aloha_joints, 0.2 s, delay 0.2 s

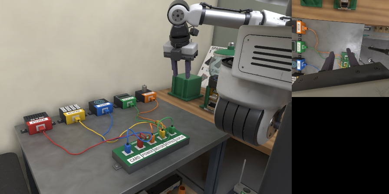R joints 89 111 -65 127 106 -104 -68, 573 -171 1092, 9 -29 -95, -95 -32 1, 39. Torso joints 625. Base. Camera 75 409 1286, 72 -59 -36, -62 -78 3
[1.560, 1.942, -1.133, 2.211, 1.844, -1.808, -1.180, 0.35, 0.625, 0.000, 0.000, 0.000]

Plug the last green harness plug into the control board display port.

done
